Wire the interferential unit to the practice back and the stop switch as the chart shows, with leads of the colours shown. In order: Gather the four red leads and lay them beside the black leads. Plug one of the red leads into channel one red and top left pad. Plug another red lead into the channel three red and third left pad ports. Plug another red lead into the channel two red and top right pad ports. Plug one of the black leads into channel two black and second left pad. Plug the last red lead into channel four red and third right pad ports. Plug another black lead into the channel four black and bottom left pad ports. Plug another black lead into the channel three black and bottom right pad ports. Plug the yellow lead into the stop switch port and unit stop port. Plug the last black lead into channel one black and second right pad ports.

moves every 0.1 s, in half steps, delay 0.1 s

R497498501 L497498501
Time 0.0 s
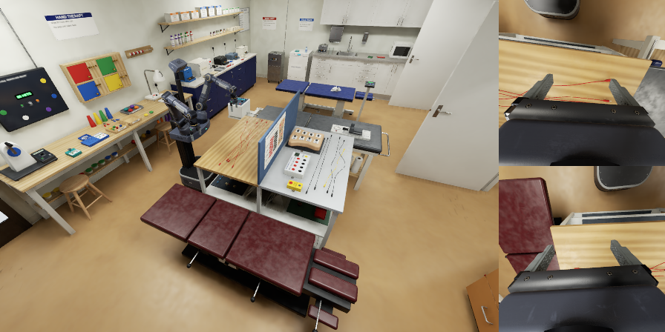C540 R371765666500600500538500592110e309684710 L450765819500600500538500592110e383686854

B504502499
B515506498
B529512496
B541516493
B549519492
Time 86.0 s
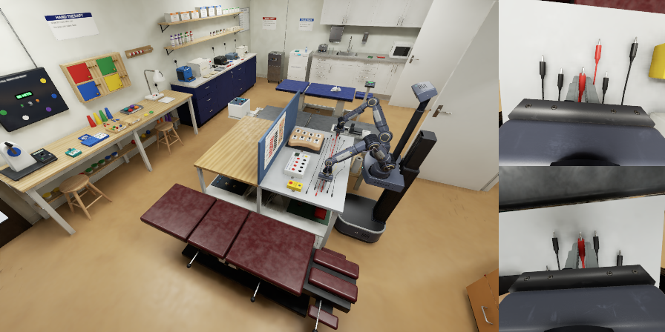C540 R741811745515594531591500457011e784699707 L646811542486594469409500543011e710702547

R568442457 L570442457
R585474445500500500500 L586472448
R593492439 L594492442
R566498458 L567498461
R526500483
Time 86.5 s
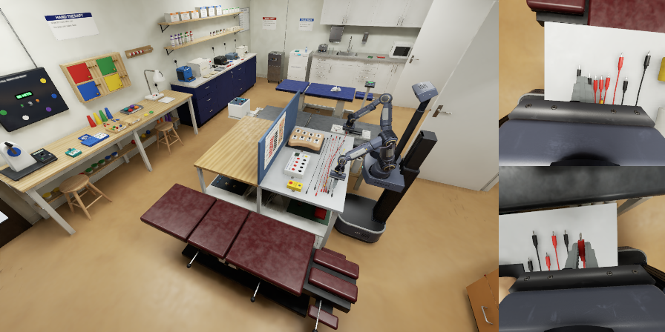C540 R760799733514594531591501458011e803687696 L665799530485594469410500543000e730690541

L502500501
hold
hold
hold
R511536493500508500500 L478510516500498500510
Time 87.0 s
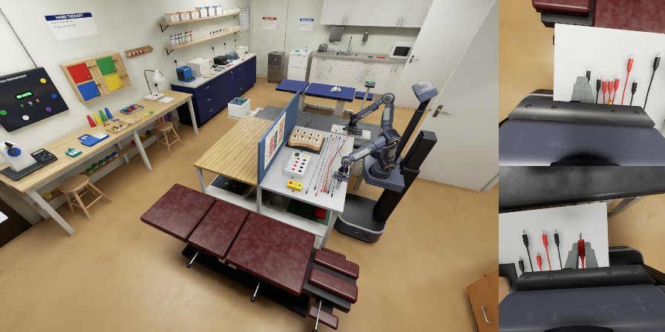C540 R763799731515594531590500457011e805686694 L668799528486594469410500543000e732689540

R516572488500514500500 L455520536500496500509
R516578488500514500500 L449528541500496500500
R514566490500512500500 L456530534499496502500
R511548491 L464534526499496502500
R506528495499502502500 L472536521502496501500
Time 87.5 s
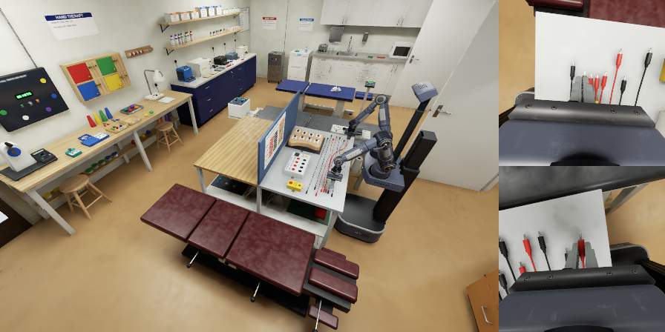C540 R766815728518594529586499448011e794692701 L658805536487594468408500540008e720695544

R503512499 L486524510
hold
L502498501
L502498501
hold
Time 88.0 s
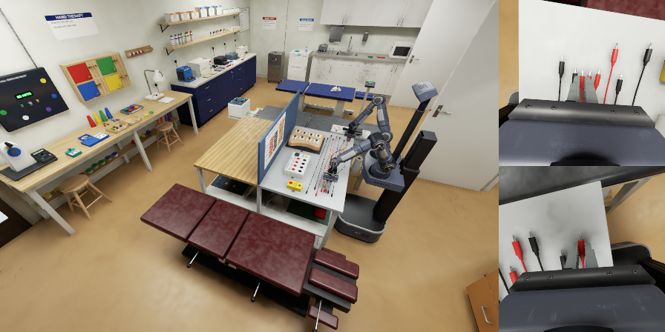C540 R767819728518594529585500448011e791694702 L654810538487594469408500538008e715698545

hold
R500500500500500500510
R502500501500500500503
R502496501508500494500 L496508486
R503492499521500488500 L486524464
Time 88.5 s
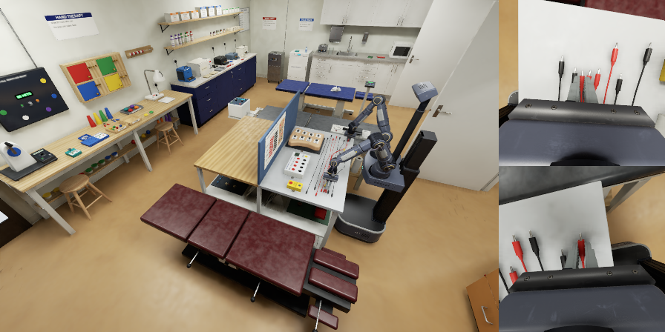C540 R767819728518594529585500447012e791694703 L653810538487594469408500538008e715698545

R501488498531500483500 L484532459
R500488500533500481500 L492526479
R502488501533500481500 L501518496
R504488501534500479500 L504516501
R502492501526500485500 L503512503
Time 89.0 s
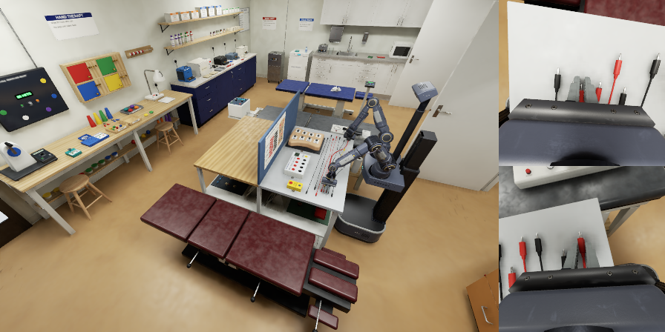C540 R767816728533577554585500448014e776696698 L651818532487594469408500538008e710703544

R500496500511500493500 L505504506
R503498499 L506498506
hold
hold
R502500501500500500486 L500498500500500500492
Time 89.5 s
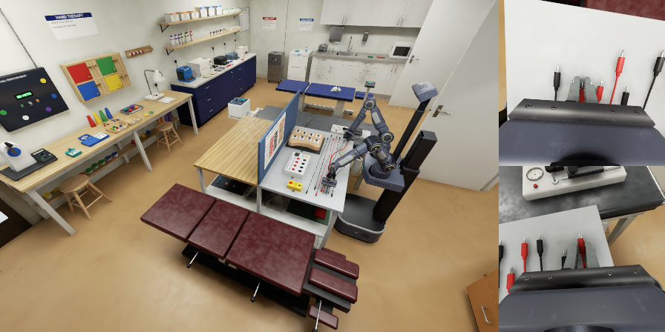C540 R767815728537571560585500448014e769699696 L651819533487594469408500538008e709704544

hold
hold
hold
hold
hold
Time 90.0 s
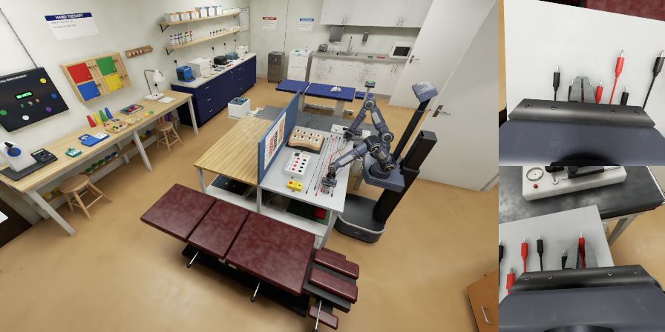C540 R766815728537571560585500448011e769699696 L651819533487594469408500538002e709704544

R497486491 L501498492
R492472481 L497498482
R485468468 L489498467
R479472460 L484498457
R475480459 L483498455
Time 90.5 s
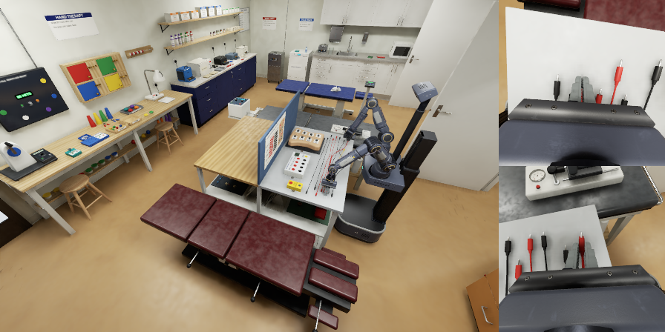C540 R764810723537571560585500448011e771696693 L649819528487594469408500538002e709704543

R478490464 L484498457
R486496477 L490498472
R496498492 L499498491499500502520
hold
L502498501
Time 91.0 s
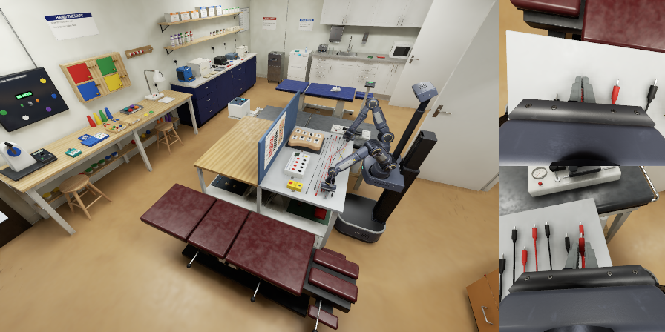C540 R759808716537571560585500448011e770695689 L646819521487594469408500538002e708707539

hold
hold
hold
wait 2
L508496509484500505500
L511496518469500511500
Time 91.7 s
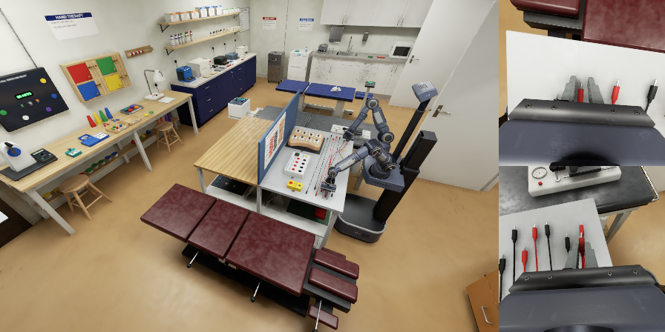C540 R759808716537571560585500448011e770695689 L646819520486593467407500538022e708707539

R502500501 L511496525464500514500
L510496522464500514500
L510494522466500514500
L510494520466500514500
L507496511478500510500
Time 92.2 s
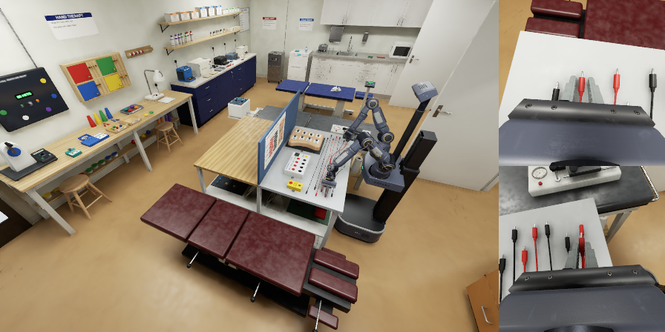C540 R759808716537571560585500448011e770695689 L649818526475575439408500538022e704706560

L503500503
hold
hold
L502500501500500500478
hold
hold
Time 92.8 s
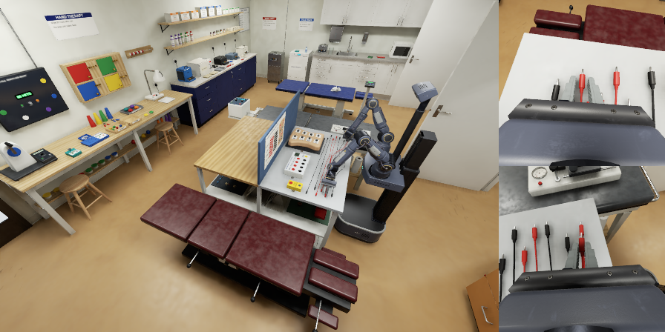C540 R759808716537571560585500448011e770695689 L649818527473570434408500538022e702708567

hold
hold
hold
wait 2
R497478495 L505478506
R490456493499502502500 L505456512502498501500
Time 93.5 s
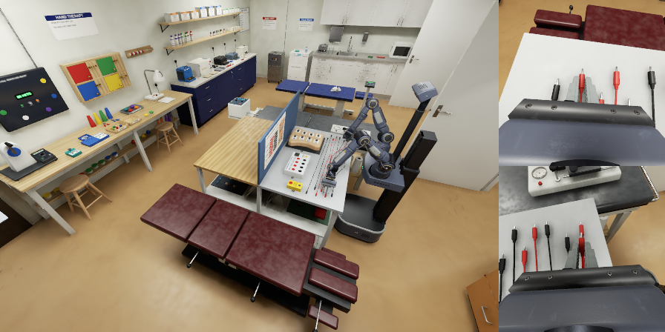C540 R759808716537571560585500448011e770695689 L649818527473570434408500538010e702708567

R473442500496508511500 L490432520515494500500
R452434512494514519500 L473420525525490500500
R442432517493516523500 L464414528531486501500
R437434520491518527500 L459414529535486503500
R436434522491518527500 L459414529535486501500
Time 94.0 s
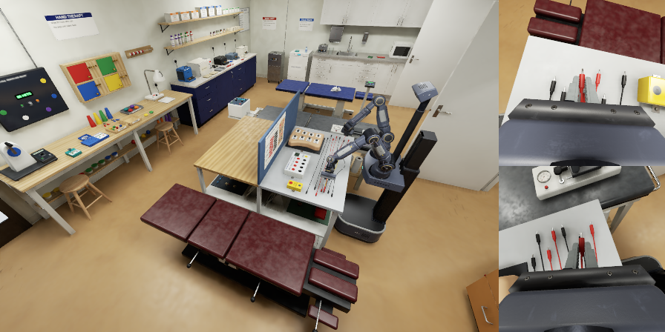C540 R749792717533577554580508440011e783688688 L644800533477580445405494531010e713697558

R434434523491518527500 L459414531535486501500
R434438523491516527500 L456420532534486500500
R429440526491516529500 L451422535535486501500
R423446526489518528500 L445432541535486503500
R414452527489520528500 L437440545533486502500
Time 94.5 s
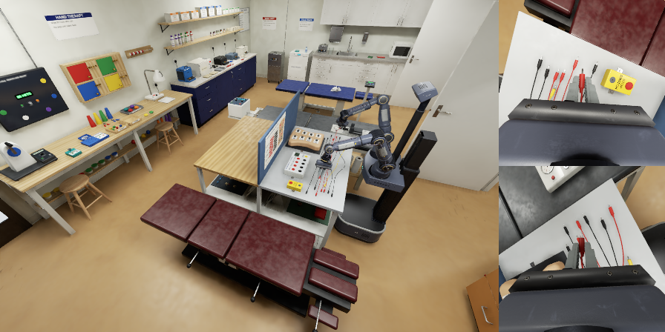C540 R730775724520589542565521426011e788687689 L632778542482594472402486515010e716696550

R406464531491520529500 L438458543529488501500
R399474533490520530500 L440470542527490502500
R397486532490520530500 L440478542527490502500
R397494532492520531500 L444486545525488502500
R394498531492520531500 L462492547527488502500
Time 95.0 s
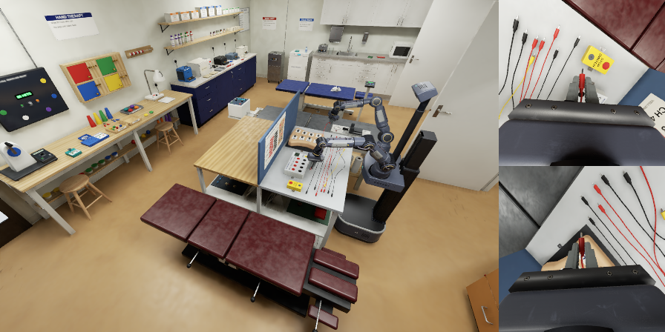C540 R703766732502595530542527413011e777693693 L614767555483599497401483499010e703708552

R395500534490518530500 L482496549527490502500
R397498532490518532500 L492496550527490502500
R397498532490520532500 L494496553527488502500
R404498526490522530500 L492496552529488501500
R414500519490522530500 L490498551529488501500
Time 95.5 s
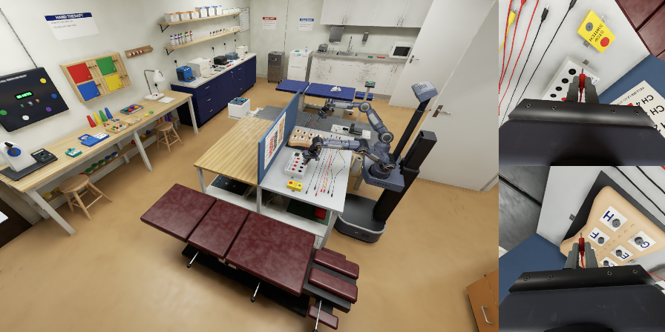C540 R674765741479595523517527405011e759709698 L608766569481596520403484484010e697716553

R430498509490520532500 L491498549527490500500
R442498498490520532500 L491500549525490502500
R437502480492520533500 L484508550522490503500
R426506464490520530500 L479518552523490501500
R416510448490520530500 L476530549525490502500
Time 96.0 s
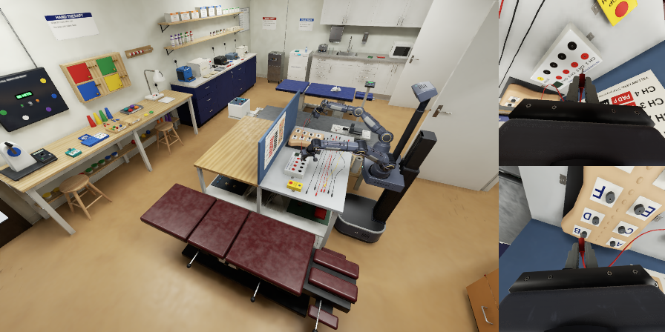C540 R653765742456588521491519402011e751719699 L604767583478588541405489471010e695719552

R411514438490520530500 L473538546527490502500
R415512431491518529500 L473540538527490500500
R419516432491518527500 L475542532527490502500
R435532448493514521500 L479550521520492502500
R453548464496508513500 L486558510512494502500
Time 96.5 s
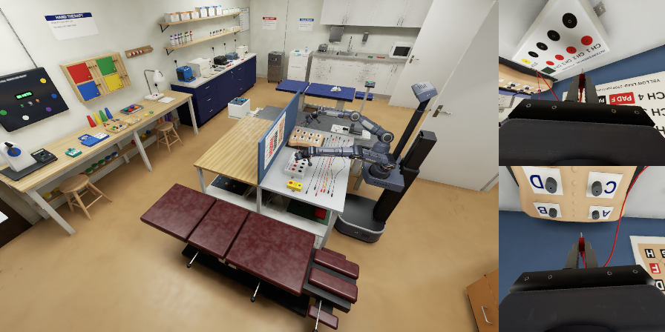C540 R629769726439576523469504405011e740727689 L596777594473576559408498460010e691729552

R465558485498504508500 L494564500506496500500
R473558498 L500560494
R484548503 L504546493
R497534503 L506530495
R504514501501500503500 L507514498
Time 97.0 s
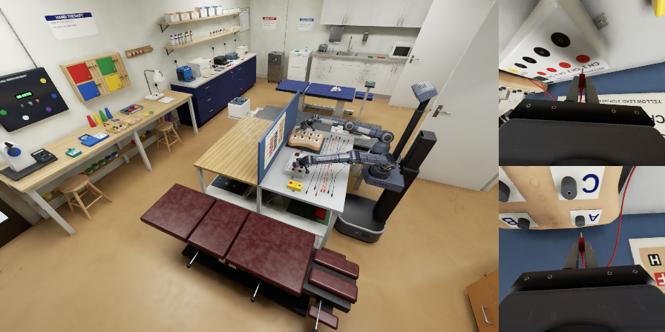C540 R618784721435572524466500406011e731748684 L593794594471572563410500457010e688737549

hold
hold
hold
hold
hold
hold
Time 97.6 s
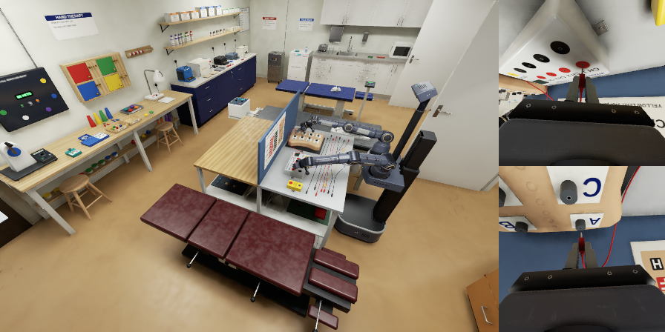C540 R618786722434572524466500406011e731750683 L594796594471572563409500457010e688738549

L506496502
hold
hold
hold
R506506500 L501504503
